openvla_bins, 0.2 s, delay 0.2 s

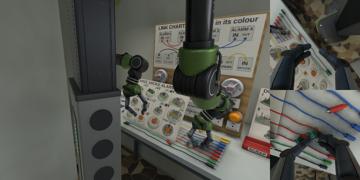R 318 269 735, -1 96 27, 98 7 -19, 21, tips 0 -20 145, 12 18 147, -12 18 147. L 18 110 729, 29 95 10, -96 29 5, 21, tips 0 19 146, 12 -19 147, -12 -18 147. Base. Camera 474, 1 -96 -27

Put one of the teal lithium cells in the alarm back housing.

128 128 128 128 128 128 12 128 131 128 128 127 128 128 125 128 128 128 128 128 128 128 42 128 128 128 128 128 128 128 128 128 128 128 128
